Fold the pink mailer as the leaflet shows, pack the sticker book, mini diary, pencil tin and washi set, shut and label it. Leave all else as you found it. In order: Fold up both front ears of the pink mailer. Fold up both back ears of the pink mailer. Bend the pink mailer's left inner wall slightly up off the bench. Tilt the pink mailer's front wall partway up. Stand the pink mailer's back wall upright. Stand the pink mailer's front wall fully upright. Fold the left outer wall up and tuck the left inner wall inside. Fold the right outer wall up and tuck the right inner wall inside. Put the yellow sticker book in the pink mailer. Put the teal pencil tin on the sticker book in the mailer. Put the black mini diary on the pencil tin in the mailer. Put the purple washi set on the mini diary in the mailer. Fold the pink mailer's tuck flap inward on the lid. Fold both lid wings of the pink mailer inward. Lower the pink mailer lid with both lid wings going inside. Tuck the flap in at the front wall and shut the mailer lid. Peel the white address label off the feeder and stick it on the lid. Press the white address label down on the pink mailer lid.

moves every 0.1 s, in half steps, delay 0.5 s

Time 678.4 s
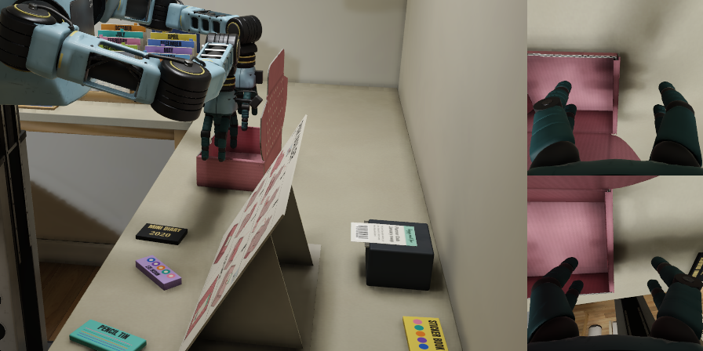C522 R480636626498600491481491402108t518437631i519561631m481562631r481439631e465582556 L491636683500600499518501598112t519566631i519434631m481434631r481566631e432580732

R498462499 L498462499t500489500i500512500m500512500r500489500
L497470497t500491499i500510499m500510499r500490499
R497484497 L497484497t500498501i500504501m500504501r500497501
Lt500493500i500510501m500510501r500490501
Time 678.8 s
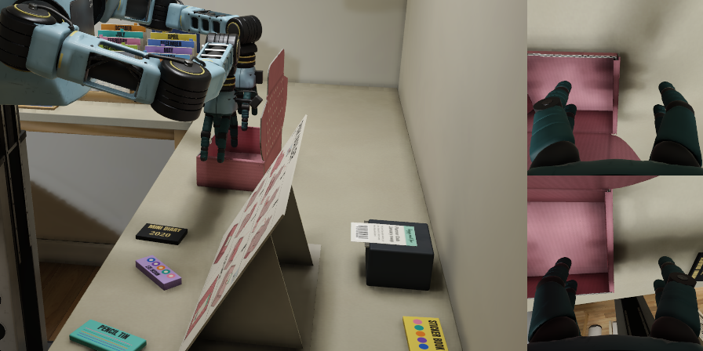C522 R480635626498600491481491402112t518434631i519566631m481566631r481434631e465582556 L491636683500600499518501598112t519564631i519435631m481436631r481565632e432580732

R499498497 Lt500499500i500501500m500502500r500499500
Lt500495500i500507500m500508500r500493500
Lt500500499i500499499m500499499r500500499
L498498499t500496500i500505500m500505500r500496500
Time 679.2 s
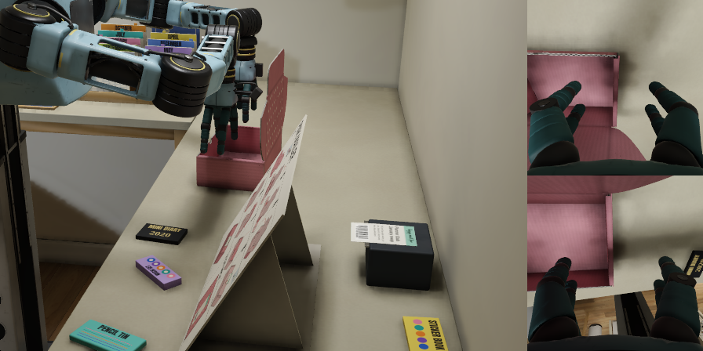C522 R480631626498600491481491402112t518434631i519566631m481566631r481434631e466580556 L491631683500600499518501598085t519551631i519449631m481450631r481551631e432579733

R496492498e497498501 L498492499t500501499i500498499m500497499r500502499e503490499
R497482497e497488501 L498480499t500501500m500497500e503478499
R499466497e500472500 L499466497e503464499
R499452497e500456500 L497452497r500501500e503456499
R498438499e502444501 L496438498e503448499
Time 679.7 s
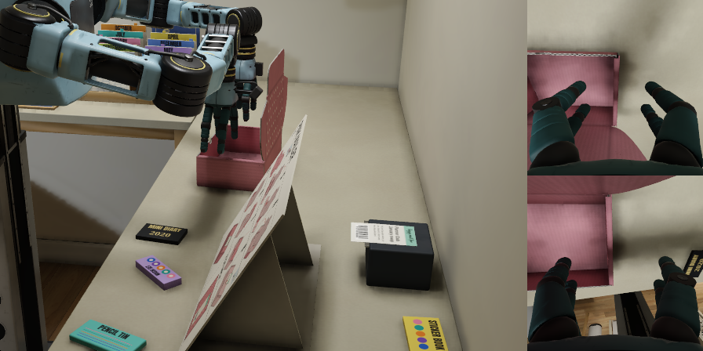C522 R480631626498600491481491402112t518434631i519566631m481566631r481434631e466580556 L491631683500600499518501598077t519547631i519454632m481455631r481547632e432579733

R496434498e502442501 L498434499e503444499
R496438498e502444501 L498438499e503446499
R496446498e500448500 L499446497e503450499
R499448497e500448500 L497446497e503450499
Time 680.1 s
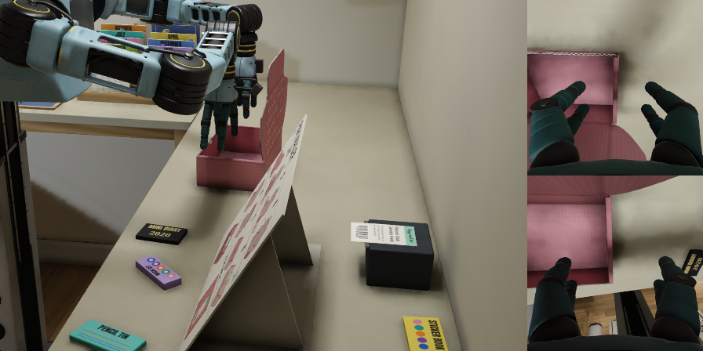C522 R480627626498600491481491402112t518434631i519566631m481566631r481434631e466576556 L491627683500600499518501598079t519548631i519452631m481453631r481548631e432574733

R499450497e500450500 L497448497e501450498
R499446497e500448500 L496446498e501448498
R498446499e499448502 L498446499e501448498
R496444498e499446502 L498444499e503446499
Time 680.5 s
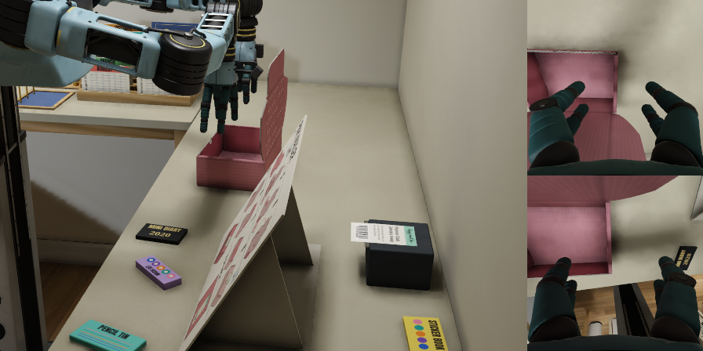C522 R479617626498600491481491402112t518434631i519566631m481566631r481434631e466567556 L491617683500600499518501598080t519548631i519452631m481452631r481548631e433565733

R496446498e500446500 L499446497e503448499
R497448497e500448500 L497448497e503450499
R499450497e500450500 L497450497e503452499
R499452497e500452500 L497450497e501452498
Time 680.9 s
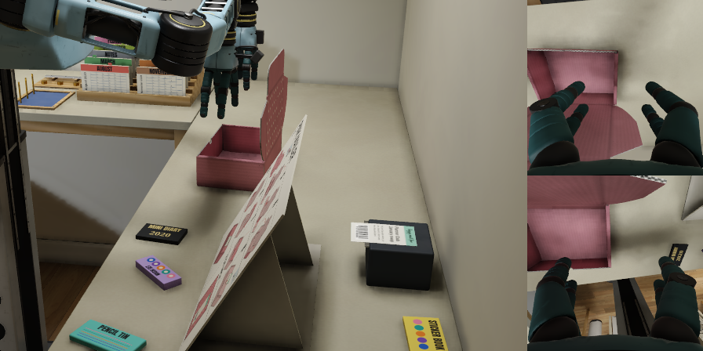C522 R480609626498600491481491402112t518434631i519566631m481566631r481434631e466559556 L491609683500600499518501598080t519548631i519452631m481452631r481548631e432557733

R498450499e499450502 L498450499e501450498
R496452498e499450502 L498452499e501448498
R496458498e497452501 L498458499e501452498
R497472497e498466499 L497472497e501466498
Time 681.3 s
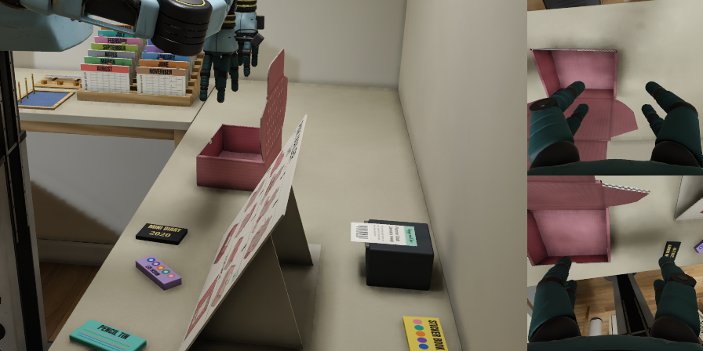C522 R480600626498600491481491402112t518434631i519566631m481566631r481434631e466550556 L491600683500600499518501598080t519548631i519452631m481452631r481548631e433548733

L497484497
hold
hold
hold
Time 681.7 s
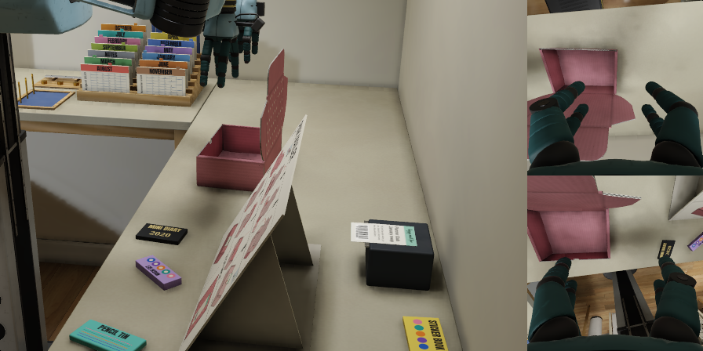C522 R480593626498600491481491402112t518434631i519566631m481566631r481434631e466544556 L491594683500600499518501598080t519548631i519452631m481452631r481548631e432542733

B500497502
B500490509
B501480518
B502469527
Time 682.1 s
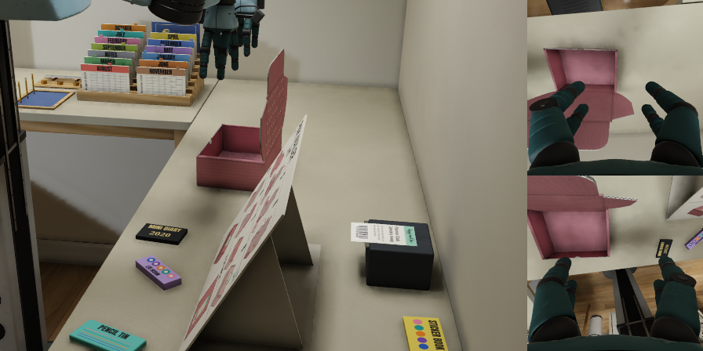C522 R480590626498600491481491402112t518434631i519566631m481566631r481434631e465540556 L491590683500600499518501598080t519548631i519452631m481452631r481548631e432538733

B503458535
B504450543
B505443549
B505438553
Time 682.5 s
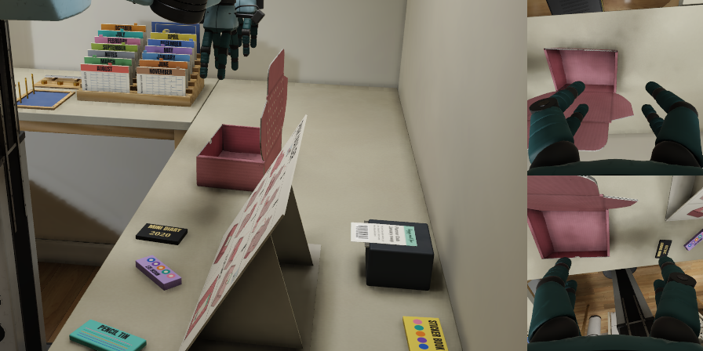C522 R479590625498600491483490402112t518434631i519566631m481566631r481434631e467540553 L489590683500600499516501599080t519548631i519452631m481452631r481548631e430538730

B505435556
B506434558
B506434558
B506436556
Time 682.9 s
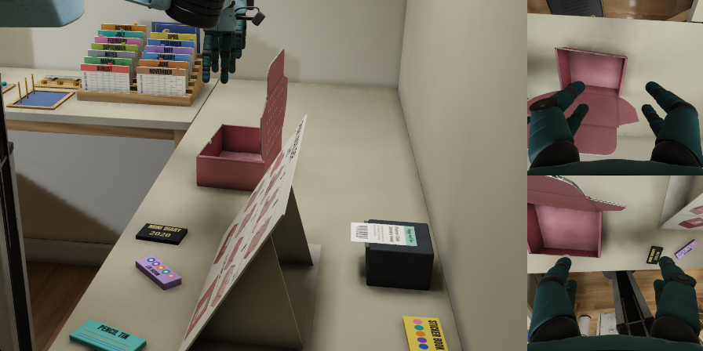C522 R480590617499600491494491401112t518434631i519566631m481566631r481434631e474540546 L484590675500600499505501600080t519548631i519452631m481452631r481548631e421538719

B505440552
B505446547
B504453541
B503461534
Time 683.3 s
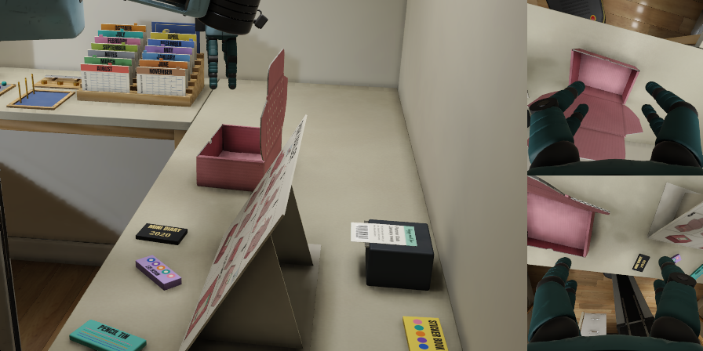C522 R482590606501600491511491401112t518434631i519566631m481566631r481434631e487540536 L476590664500600499488501599080t519548631i519452631m481452631r481548631e407538697

L497500503 B501471525
B500482515
B500493506
hold
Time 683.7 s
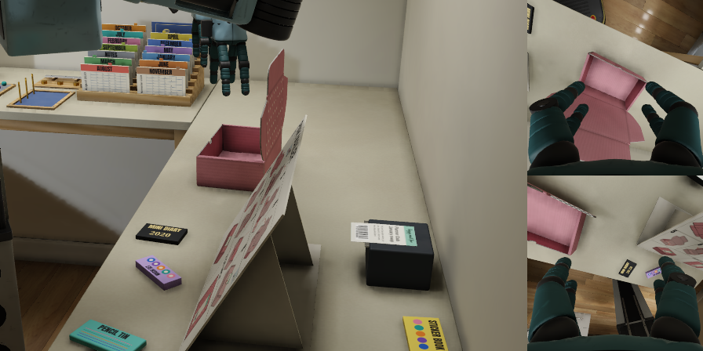C522 R486590595502600491526491404112t518434631i519566631m481566631r481434631e502540528 L471590652500600500473501596080t519548631i519452631m481452631r481548631e397537674

R496500505
hold
hold
hold
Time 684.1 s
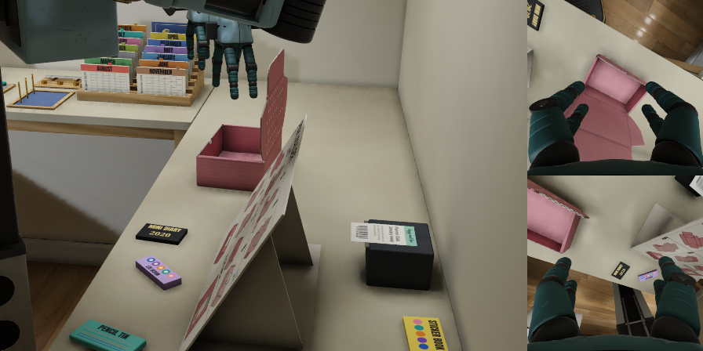C522 R488590591503600492532491406112t518434631i519566631m481566631r481434631e510540524 L470590646500600500467500594080t519548631i519452631m481452631r481548631e393537661

R522492475504520500500 L497514468500506500500
R545484457506542501500 L488532442500512500500
R577474429511568500500 L481556409500518500500
R600466406513588499500 L480570382500524500500
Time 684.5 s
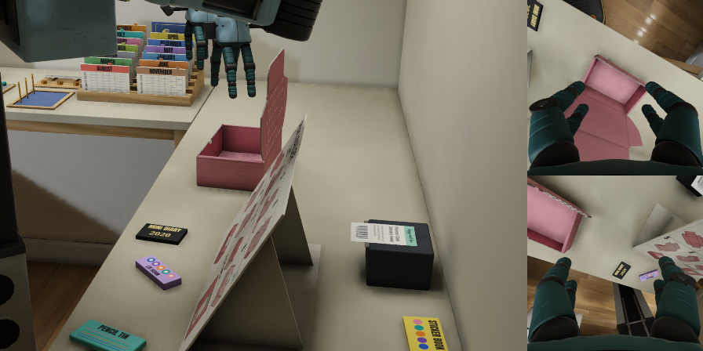C522 R487590593503600491532491406112t518434631i519566631m481566631r481434631e510540524 L469590648500600499467501594080t519548631i519452631m481452631r481548631e393537661

R616468389512602499500 L477580363500528500500
R621474378508612501500 L475584354500530500500
R621486374502614501500 L474586351500530500500
R620496371497616503500 L471588352500530500500
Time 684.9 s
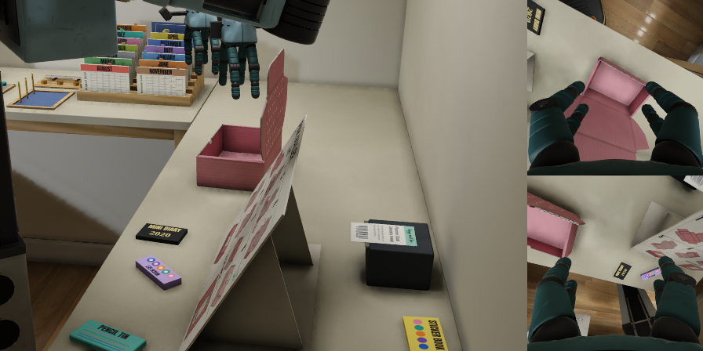C522 R492589589502600493519493402112t518434631i519566631m481566631r481434631e512540521 L468593643500600499471501596080t519548631i519452631m481452631r481548631e394538661

R619504369494616504500 L471588352500530500500
R617508368492616503500 L470588354500530500500
R611522365493616501500 L473588353498530499500
R605538365494618499500 L473588353498530499500
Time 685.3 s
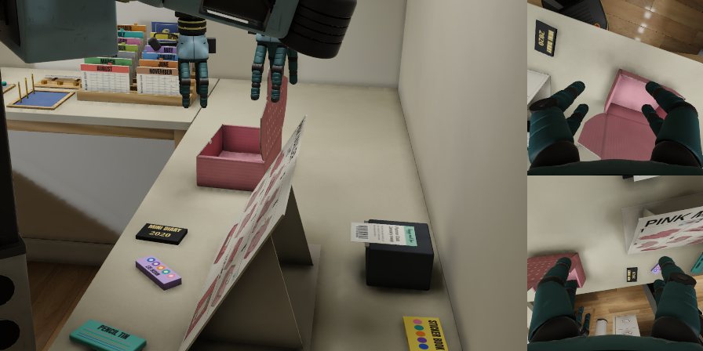C522 R513584569499600500456500410112t518434631i519566631m481566631r481434631e518539493 L464608619500600500488500599080t519548631i519452631m481452631r481548631e398548658

R588566368495620496500 L474584355498530499500
R575588374498618495500 L473580363500530500500
R563604377499616493500 L475570382501526498500
R557612381500614491500 L480556406499520497500
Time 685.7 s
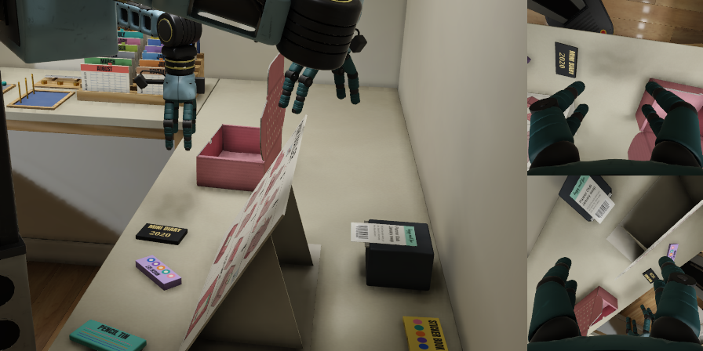C522 R532585548496600498411496455112t518434631i519566631m481566631r481434631e516538475 L460623595499600501504499600080t519548631i519452631m481452631r481548631e407560649

R553616384500614491500 L484536441498512499500
R551618385501614492500 L491516470498506499500
R551618385501614492500 L495506491
R551618385502614490500
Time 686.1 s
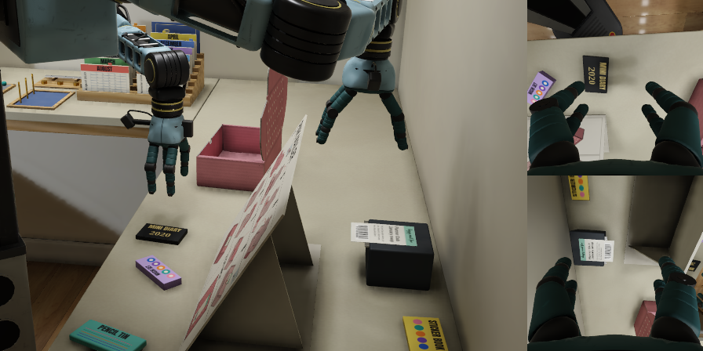C522 R544596530496600499401497513112t518434631i519566631m481566631r481434631e512538464 L456635575499600501519499598080t519548631i519452631m481452631r481548631e414569639

R550616386502612490500
R547610392504606491500
R540594408503590493500
R531572429501572494500
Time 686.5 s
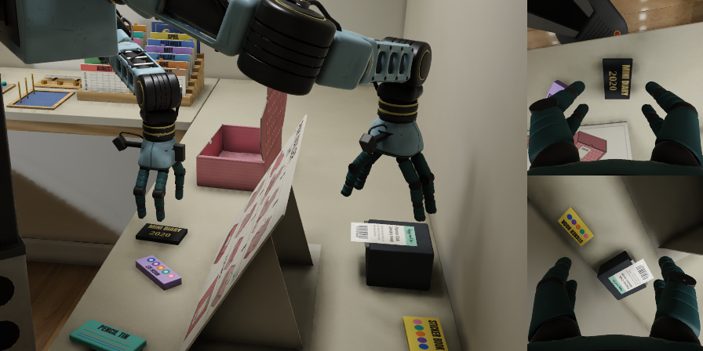C522 R554615511500600501428500570112t518434631i519566631m481566631r481434631e506540455 L454641565500600501526499597080t519548631i519452631m481452631r481548631e417574631

R517546457500544496500
R506522481500522496500
hold
hold
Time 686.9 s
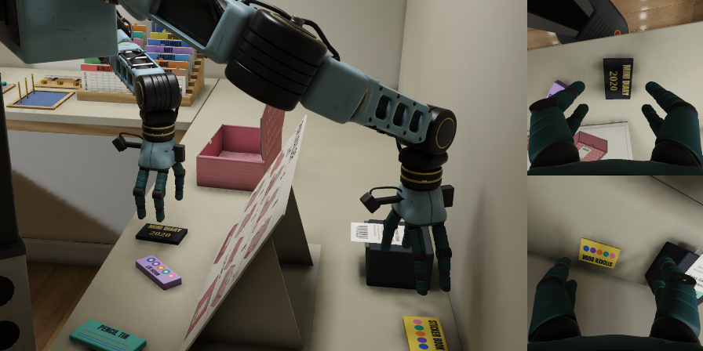C522 R562634492504600501483500598112t518434631i519566631m481566631r481434631e503544453 L454641565500600500526500597080t519548631i519452631m481452631r481548631e417574630

R497498501
R497498501500500500500
hold
hold
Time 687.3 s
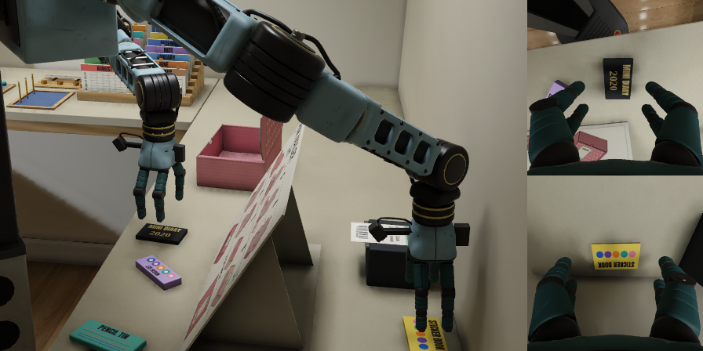C522 R566641485507600500508500600112t518434631i519566631m481566631r481434631e503548455 L454641565500600500526500597080t519548631i519452631m481452631r481548631e417574631

L497500503
hold
L497500503
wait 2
R497518501 L497520503
R497538503500498500500 L496540505500498500500
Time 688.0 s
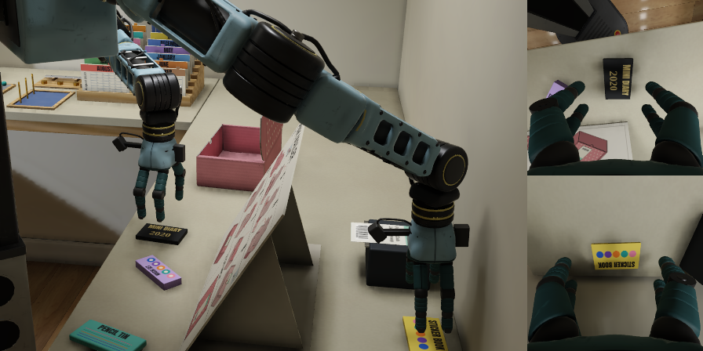C522 R566642485507600500508500600112t518434631i519566631m481566631r481434631e503548455 L454641565500600500526500597080t519548631i519452631m481452631r481548631e417574631

R498558504 L495562507
R498566505 L497570507498496499500
R498562505498498499500 L497566507e497508488
R496552505 L498552505
R495532502 L496532505
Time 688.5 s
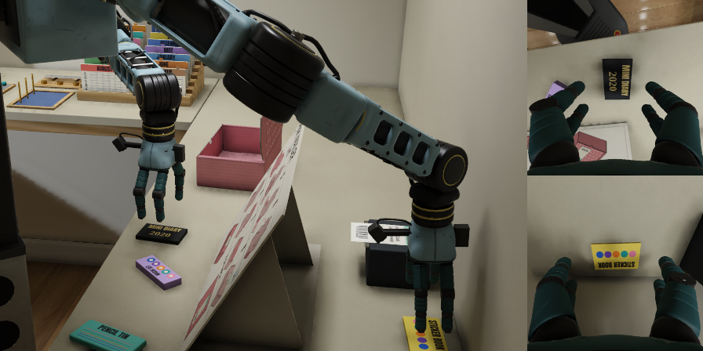C522 R566642485507600500508500600112t518434631i519566631m481566631r481434631e503548455 L454642565500600500526500597080t519548631i519452631m481452631r481548631e417574631

L497516503
hold
hold
hold
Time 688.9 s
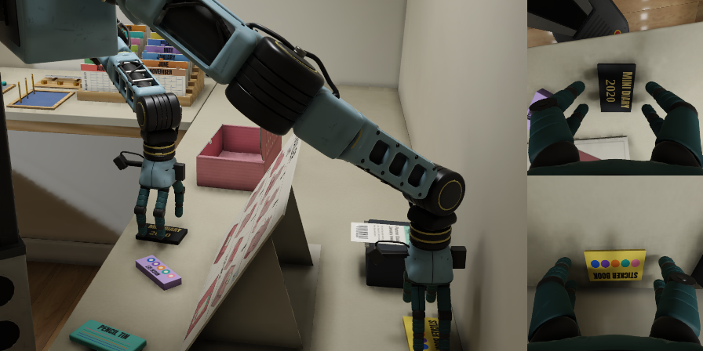C522 R566652485506600500507500600112t518434631i519566631m481566631r481434631e503554461 L454653566500600500524500597080t519548631i519452631m481452631r481548631e416576629

hold
hold
R497498503
hold
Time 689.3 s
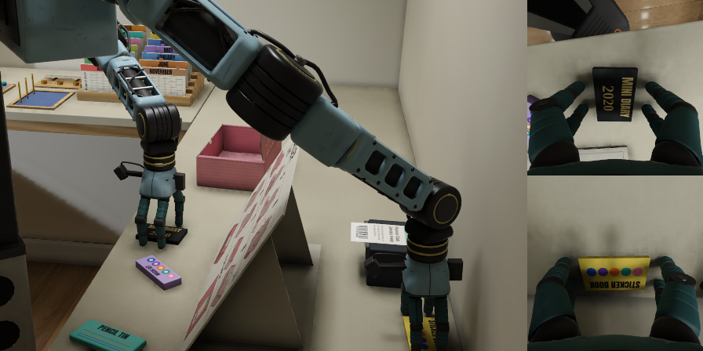C522 R565657485507600499507500600112t518434631i519566631m481566631r481434631e503556464 L454657567500600500524500597080t519548631i519452631m481452631r481548631e416576628

R497498503
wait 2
R499498502t500512500i500488500m500488500r500512500 Lt500488500i500513500m500511500r500489500
R501500503501500503500
Rt500511500i500489500m500489500 Lt500488500i500513500m500511500r500489500
Rt500510499i500489499m500490499r500510499 Lt500488500i500512500m500511500r500489500
Rt500508500i500493500 Lt500489500i500511500m500512500r500488500
Rt500503501i500494501m500495501r500505501 Lt500500499i500500501r500489500
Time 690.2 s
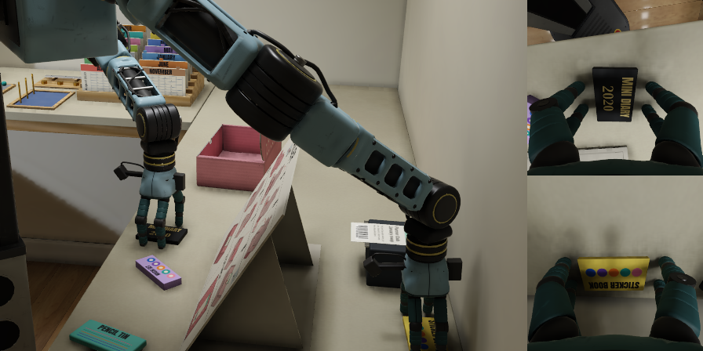C522 R565657486507600499507500600112t518434631i519566631m481566631r481434631e503557464 L454657567500600500524500597080t519548631i519452631m481452631r481548631e416576628

Rt500507502i500487503m500487503r500512503 Lt500496499i500507499m500505499r500497499
Rt500510502i500482503m500481503r500517503 Lt500492498i500514497m500511497r500491498
Rm500482502r500517502 Lt500487498i500519496m500516496r500486497
Lt500488498r500485497
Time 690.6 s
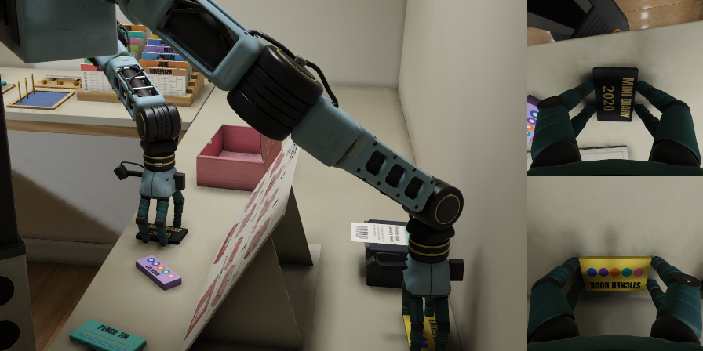C522 R566657486505600500507500600091t519447631i519554631m481554631r481446631e504557465 L454657567500600500524500597052t519534631i519465631m481465631r481536631e416576628

hold
R498494499 L498496499
R496470498499498497500 L498476499
R493438506 L498448499
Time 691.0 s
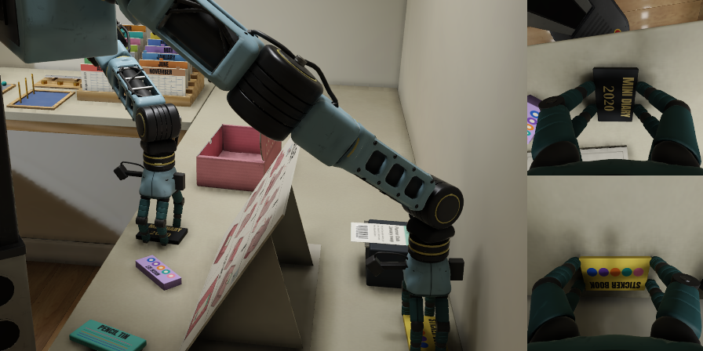C522 R566657486505600500507500600090t519447631i519553632m481553632r481447632e504557466 L454657567500600500524500597051t519534631i519467631m481467631r481534631e416576628

R485404529499496497500 L497412501
R477384558501492498500 L495386502
R471378592500488500500 L495364502
R465382614499484502500 L497354501
R461388629499482502500 L497356501
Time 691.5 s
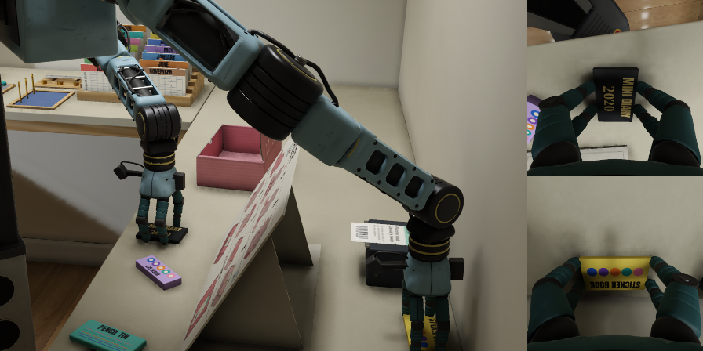C522 R566656486506600500506500600090t519447631i519553632m481553632r481447632e504556464 L454656567500600500524500597050t519534631i519467631m481467631r481534631e416576628

R457392632499480502500e523480521 L499364502502500501500
R450396633501480498500 L497384501
R444396633501480494500 L496408500
R433400632500480489500 L496442500
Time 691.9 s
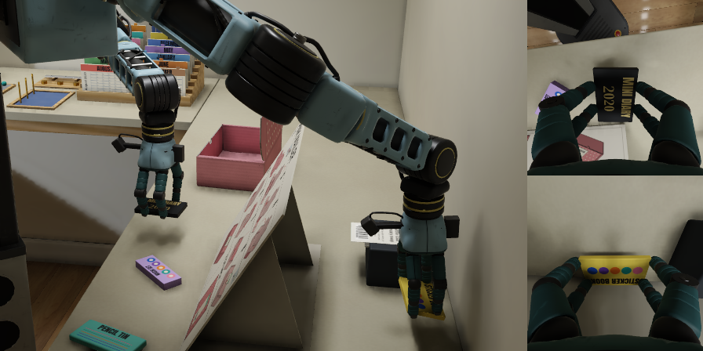C522 R563639493507600500503500600090t519447631i519553632m481543633r481457633e503548456 L454640566500600499524501597050t519534631i519467631m481467631r481534631e416573633

R426400629500480485500
R421404629502480481500
R419404626503482479500 L497496501
R415406624503482484500
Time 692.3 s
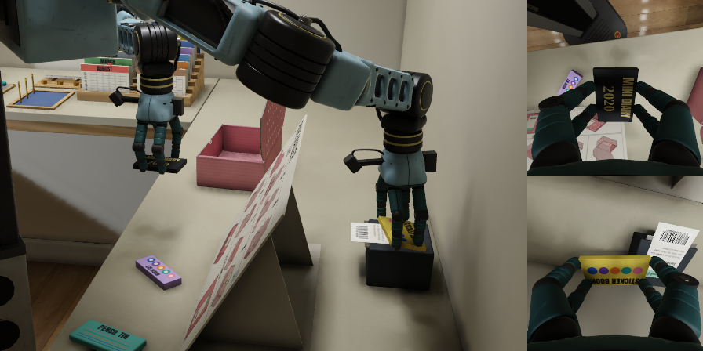C522 R556620517508600500491501600090t519447631i519553632m481543633r481457633e507544459 L454615567500600500524500597050t519534631i519467631m481467631r481534631e421568635

R407408618500480489500
R394414608500480500500e526500594
R380420594497480512500e522494599
R370430578494480524500
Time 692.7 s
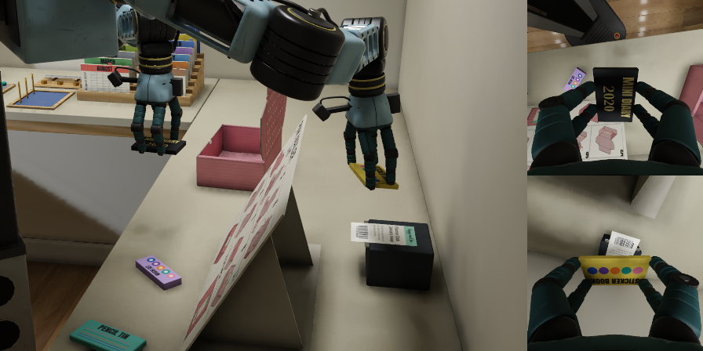C522 R547606535515599501481502598090t519447631i519553632m481543633r481457633e510544464 L454610567500600500524500597050t519534631i519467631m481467631r481534631e423568635

R369438565493482532500
R383450552491484531500e506494581
R407462538493488525500e507480564
R439476524496492518500e507476538
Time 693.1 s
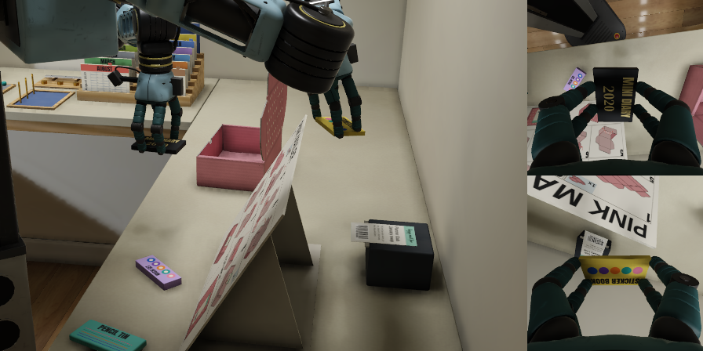C522 R533591555522598504471503596090t519447631i519553632m481543633r481457633e515545477 L454610567500600500524500597050t519534631i519467631m481467631r481534631e423568635

Re504488517
hold
hold
hold
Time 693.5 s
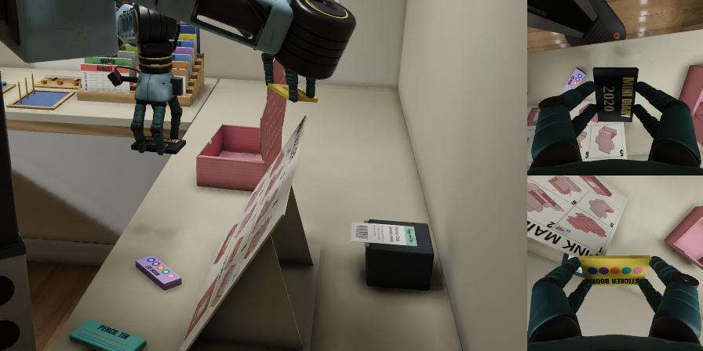C522 R512581567508600502461502592090t519447631i519553632m481543633r481457633e517544492 L454610567500600500524500597050t519534631i519467631m481467631r481534631e423567635

hold
hold
hold
R496500498
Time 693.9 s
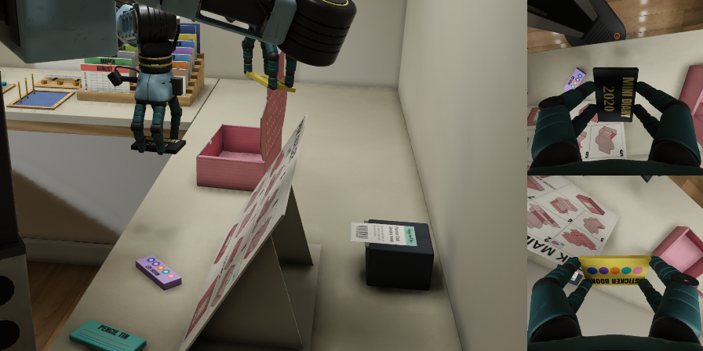C522 R505578570501600500458500591090t519447631i519553632m481543633r481457633e518541497 L454610567500600500524500597050t519534631i519467631m481467631r481534631e423568635

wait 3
B499504498
B495515493
B490529486
B486542479
Rt500511501i500485501m500493500 B483550475
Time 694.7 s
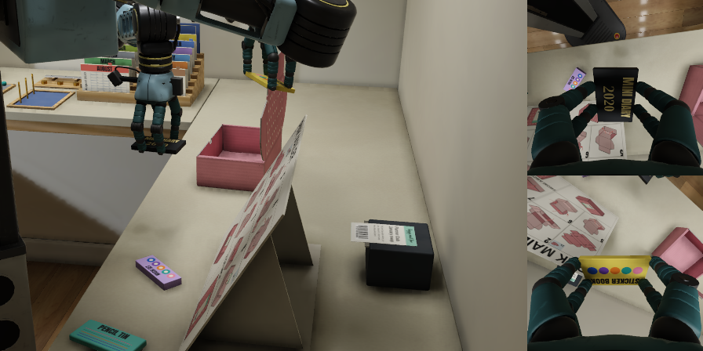C522 R504578570500600500458500591090t519447631i519553632m481543633r481457633e518542497 L454610567500600500524500597050t519534631i519467631m481467631r481534631e423568635

B482553474
B484550475
B487541479
B491528486
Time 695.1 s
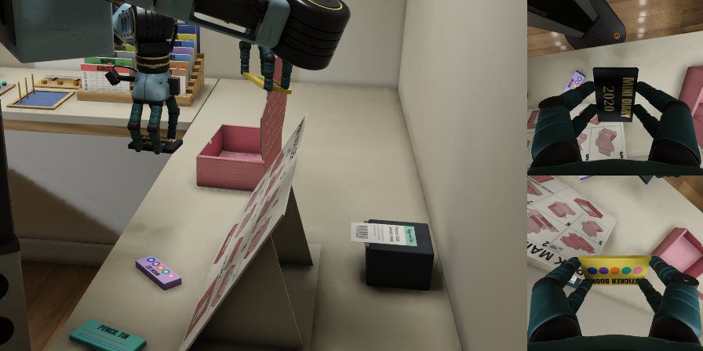C522 R502579571499600501460499592090t519447631i519553632m481543633r481457633e512542499 L451610569499600501526500597050t519534631i519467631m481467631r481534631e420568639

B496513493
B499507495
B499512491
B498523483
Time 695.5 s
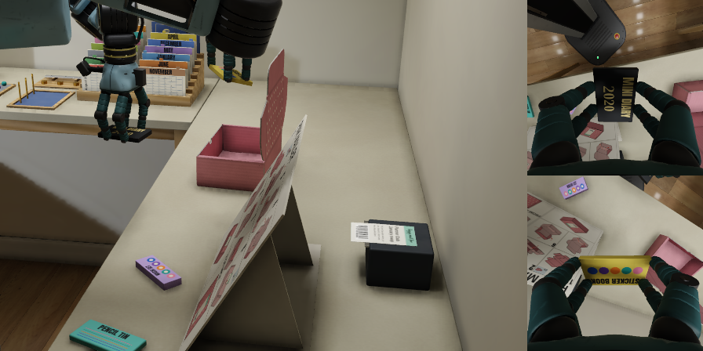C522 R484578581500600500467500594090t519447631i519553632m481543633r481457633e492542506 L434610583500600500533500594050t519534631i519467631m481467631r481534631e410568653

B498534475
B498544468
B497552462
B497558458
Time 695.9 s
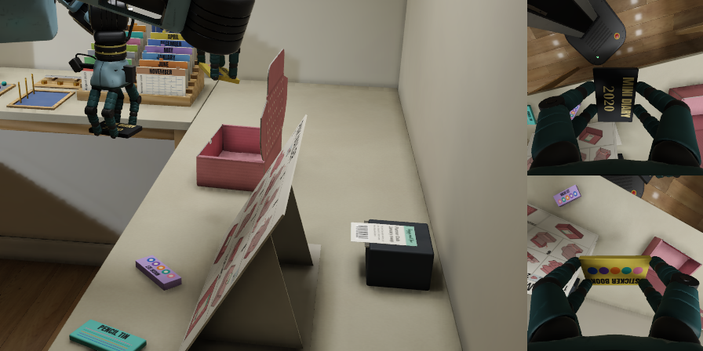C522 R481578584500600500470500595090t519447631i519553632m481543633r481457633e484542509 L430610587500600500536500593050t519534631i519467631m481467631r481534631e408568659

B497561455
B498562454
B498561455
B498559457
